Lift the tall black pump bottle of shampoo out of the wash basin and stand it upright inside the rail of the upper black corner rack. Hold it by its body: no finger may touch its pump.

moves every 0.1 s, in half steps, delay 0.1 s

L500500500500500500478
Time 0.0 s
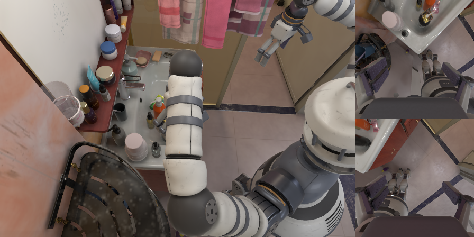C562 R592644395500600500577500564120e655608382 L508642324500600500577500564120e511605260

L502506510500496500500
L510514528500490500500
L518528551500482500500
L524542569501476502500
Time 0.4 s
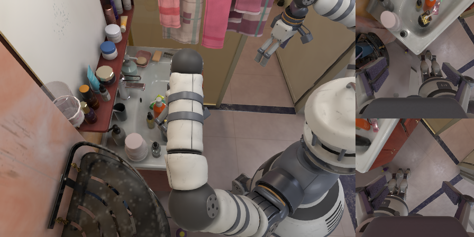C562 R592644395500600500577500564120e655608382 L509644328500600499574500567118e511604262

L528554578504472502500
L528562581506468505500
L527566576510466510500e515500553
L527568569512468514500
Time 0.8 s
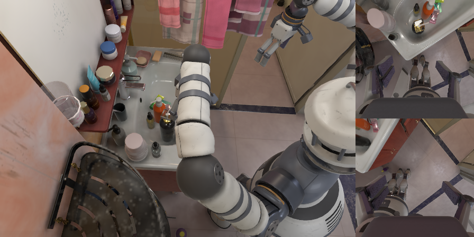C562 R592644395500600500577500564120e654608382 L514656343497600501558501581098e515603274

L524570559513470515500
L518572551513470518500
L514570541512472524500
L514570534511474526500
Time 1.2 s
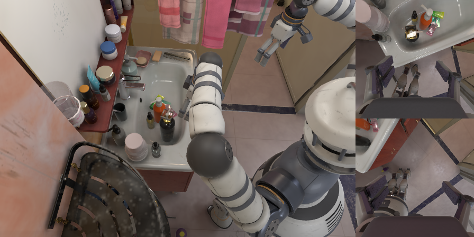C562 R592644395500600500577500563120e655608382 L518668354486599506542501591098e520602284

L510566525511478526500e544494542
L507566517511480529500e549498546
L502566510509482530500
L500566507509482530500
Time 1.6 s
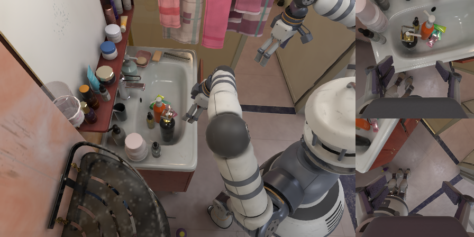C562 R592644395500600500577500564120e655608382 L521683360466594508525501597098e530601294

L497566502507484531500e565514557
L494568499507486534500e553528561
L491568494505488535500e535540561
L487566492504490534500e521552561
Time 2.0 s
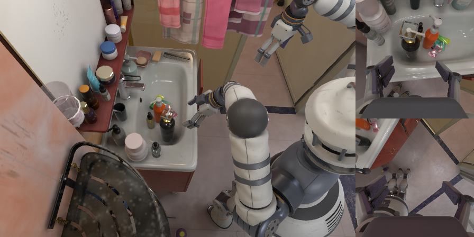C562 R592644395500600500577500564120e655608382 L520698360442581507512500599098e543604306

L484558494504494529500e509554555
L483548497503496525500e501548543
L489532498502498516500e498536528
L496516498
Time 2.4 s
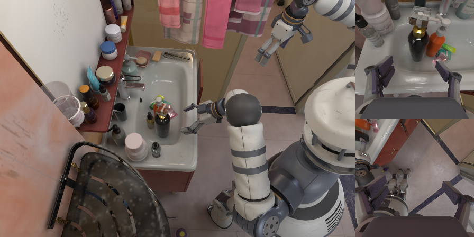C562 R592644395500600500577500564120e655608382 L517710359427568505508500600098e545615317

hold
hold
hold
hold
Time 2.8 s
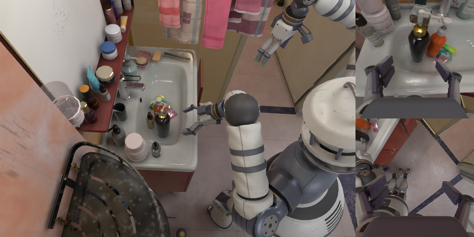C562 R592643395500600500577500564120e654609383 L516711359426567506508500600098e545617319

L487504499501510502500e482500495
Re501500502 L474506498501520504500e464502491
L464510498500530507500e458504488
L458508500502532510500e452504485
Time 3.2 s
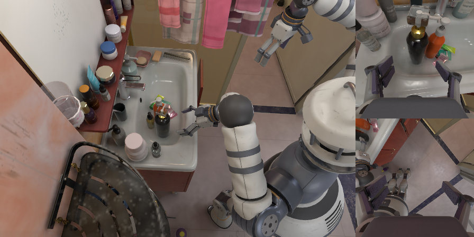C562 R592643395500600500577500564120e654609383 L513711359426566513517500599098e541617318

L454518501502534510500e456510489
L449518504505534511500e452512487
L446516511506532513500e448522488
L446514514508528514500e450530491
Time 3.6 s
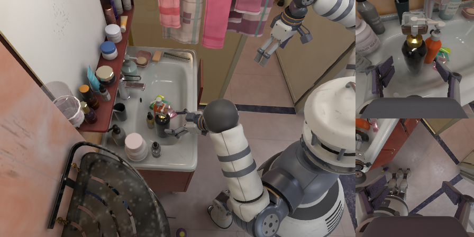C562 R592644395500600500577500564120e654609383 L503714360426559533540500592098e532619315

L448516517506520513500e466532500
L454516518505512511500
L465510517504506509500
L475506513505502507464
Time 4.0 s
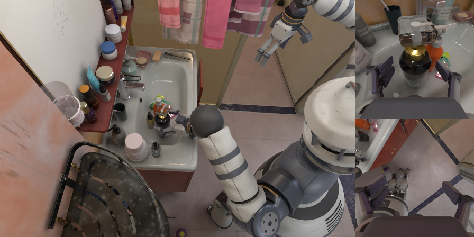C562 R592644395500600500577500564120e654609383 L493718363427552544552500586098e524625315

L486504508503500505500
hold
hold
hold
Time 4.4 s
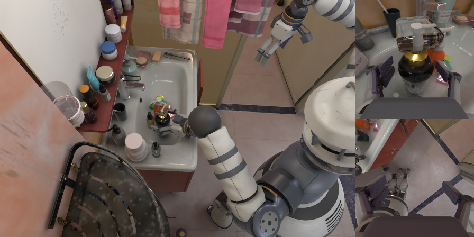C562 R592644395500600500577500564120e654609383 L491719365425549545552500585097e523628316

hold
hold
L499502498
hold
L499502498500500500492
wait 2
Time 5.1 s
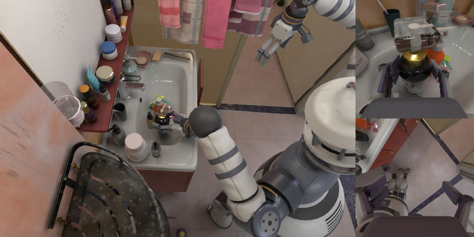C562 R592644395500600500577500564120e654609383 L491718365425548546552500585069e523628316

L499482498
L499458498
L497424502503498500500
L500400500503496500500
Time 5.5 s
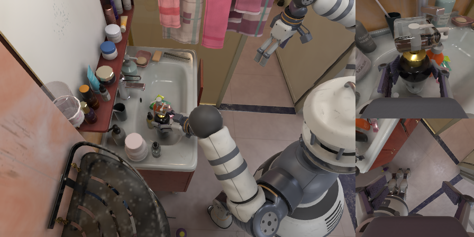C562 R592644395500600500577500564120e654609383 L490714365426549545552500585069e524625314

L500386500501492502500
L500384500502490503500
L497384500502490503500
L498380497502488503500
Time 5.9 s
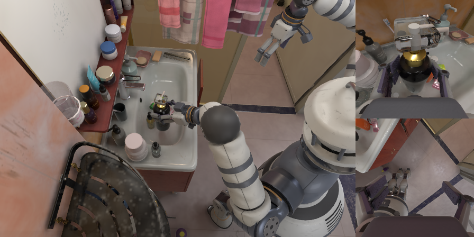C562 R592644395500600500577500564120e654609383 L491692364423550541547500588069e529609304

L498380497504486502500
L499380496505484504500
L498382494503482505500e504474453
L498382490503482505500e474488452
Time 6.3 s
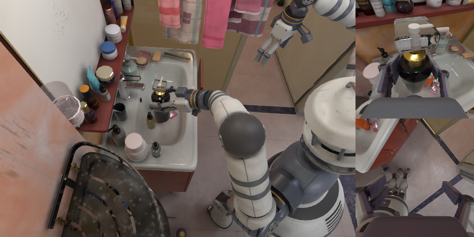C562 R592644395500600500577500564120e654609383 L490669363419549533538500593069e536598293

L495380486502480503500e461498459
L494382485502478503500e465504471
L496382481503476505500e468510483
L494384477503476505500e477510494
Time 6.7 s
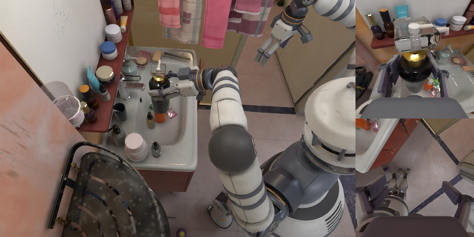C562 R592644395500600500577500564120e655609383 L490646360415549520523501597069e530597285

L494386470503474505500e503498500
L494382467503470505500e527488503
L498388462502470506500e537486511
L498392460502470506500
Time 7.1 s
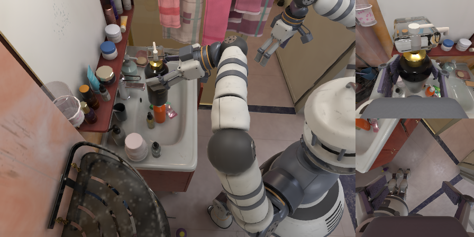C562 R592643395500600500577500564120e654609383 L489623354412548503504501600069e530597284

L495392452503466508500
L495396445500466507500
L496402439500464507500
L494408433501464509500
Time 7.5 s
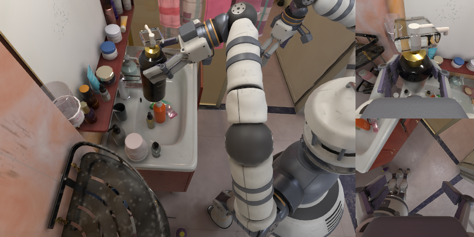C562 R592644395500600500577500564120e654609383 L488602343413546482480501598069e538595288

L493416427500462510500
L492424423497462510500
L492436420496464508500e522506521
L492446420497466507500e522504514
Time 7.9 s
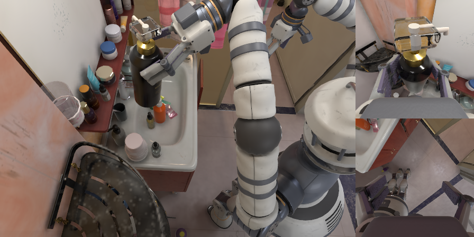C562 R592644395500600500577500564120e654609383 L486586328419542459455501589069e543596294

L495456427499472508500e518498505
L498470445497478507500e509500499
L498484470e503500500
hold
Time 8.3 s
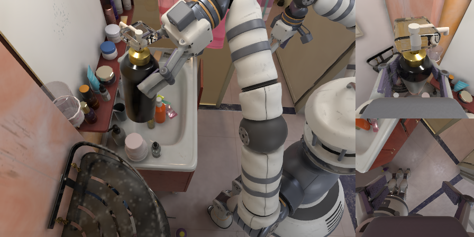C562 R592644395500600500577500564120e654609383 L485579314427538444439500579069e546596295

hold
hold
L493492483500496500500
L486486463500492500500
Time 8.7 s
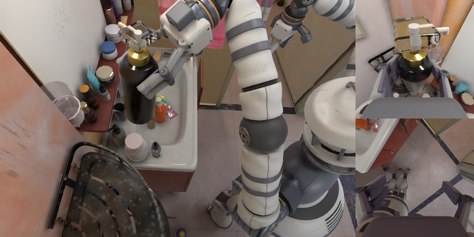C562 R592644395500600500577500564120e654609383 L485578314427538443439500579069e546596295

L477480440501488502500
L471476425500484503500
L470476416498480501500e487494478
L468478413498478501500e488496484
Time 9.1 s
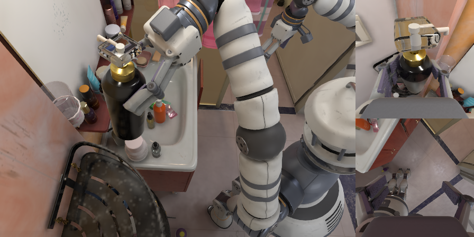C562 R592644395500600500577500564120e654609383 L479575301433538436431500573069e544594291

L468482413498476501500e483500490
L468488413500474500500e475508496
L467502418500472500500e470508496
L468516427503472500500e474508491
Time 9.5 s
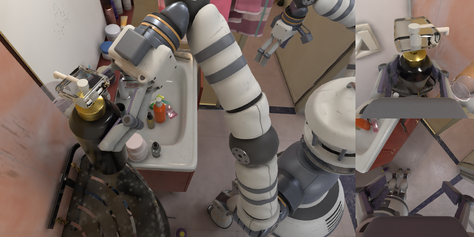C562 R592644395500600500577500564120e654609383 L473572285443538427421500561069e540594288

L473538441506478498500e493498483
L479556456508486494500e514492488
L489564474508492494500e536492506
L497562485508496494500e541496523
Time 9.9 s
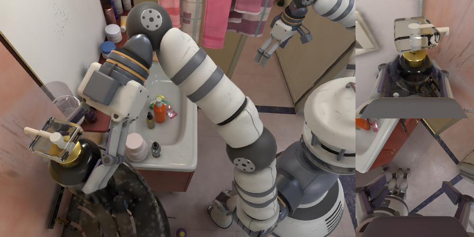C562 R592644395500600500577500564120e654609383 L466581270457542420412500548069e538594285

L501556494508498497500e536500526
L500546497506498498500e527502520
L500538500503500498500e519502516
L502530499503500498500e514502512
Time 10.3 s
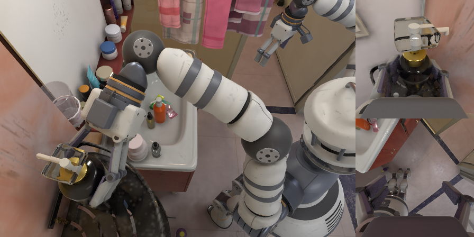C562 R592644395500600500577500564120e654609383 L465592269459546422411499546069e546593289

L503522500
L501512502
L503502500
hold
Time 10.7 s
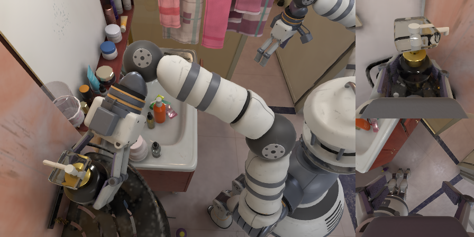C562 R592644395500600500577500564120e654609383 L465597268459548422411499546069e548594291

hold
L501498502
hold
L501502502
L501506502
L501496502
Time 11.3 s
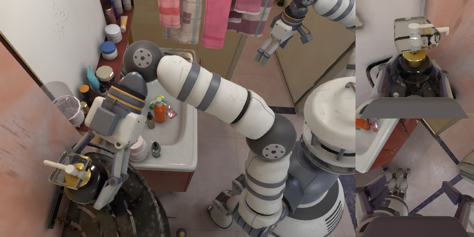C562 R592644395500600500577500564120e654609383 L465597268459548422411500546069e548594291

hold
hold
hold
hold
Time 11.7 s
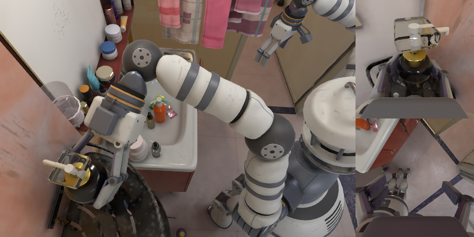C562 R592644395500600500577500564120e654609383 L465598269459548422411500546069e548594291

hold
L501498502
L502502499500500500527
hold
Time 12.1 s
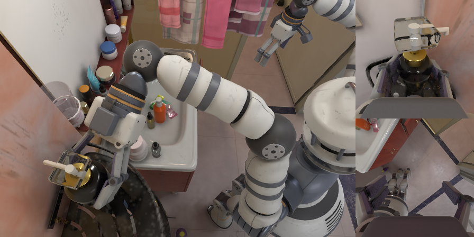C562 R592644395500600500577500564120e654609383 L465597268459548422411500546069e548594291

hold
hold
hold
hold
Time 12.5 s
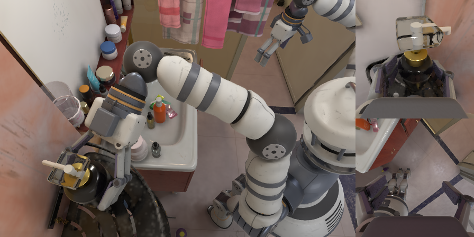C562 R592644395500600500577500564120e654609383 L465598268459548422411500546092e548594291

L501500502
L505498511
L512494524499500498500
L519488541497500500500
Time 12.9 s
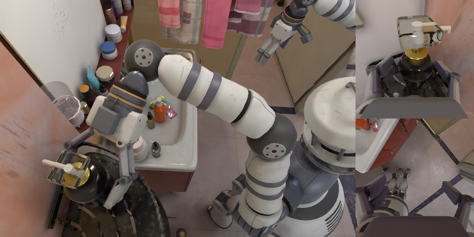C562 R592644395500600500577500564120e654609383 L466598270459548422411500546096e549594291

L522486553496498501500
L527480562493498505500
L526476568491496504500
L522472565487496506500
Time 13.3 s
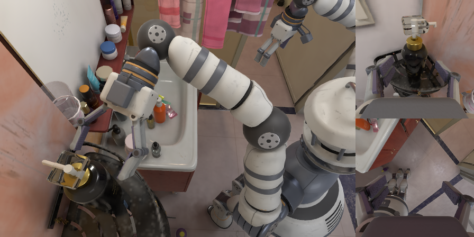C562 R592644395500600500577500564120e654609383 L471594281459544420411500546096e548596296

L515474556487496506500
L510476542489496505500
L508482529491496504500
L502490513
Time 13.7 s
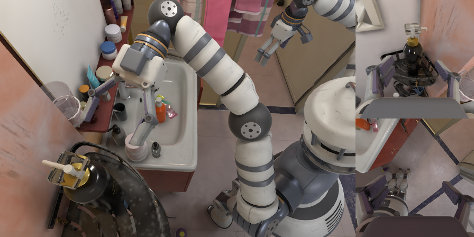C562 R592644395500600500577500564120e654609383 L474589292460536416410500543096e543602303

hold
hold
hold
hold
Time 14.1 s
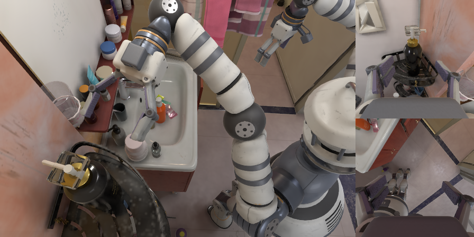C562 R592644395500600500577500564120e654609383 L475588293460534415409500542096e541604304

hold
hold
hold
hold
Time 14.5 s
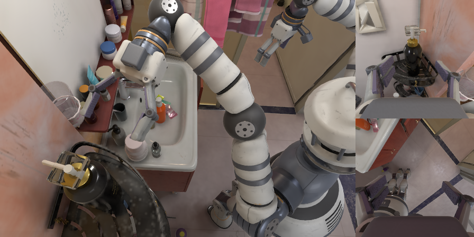C562 R592644395500600500577500564120e654609383 L475588293460534415409500542096e541604304

hold
hold
hold
hold
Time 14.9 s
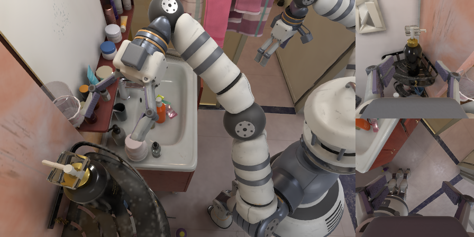C562 R592644395500600500577500564120e654609383 L475588293460534415409500542096e541604304

done
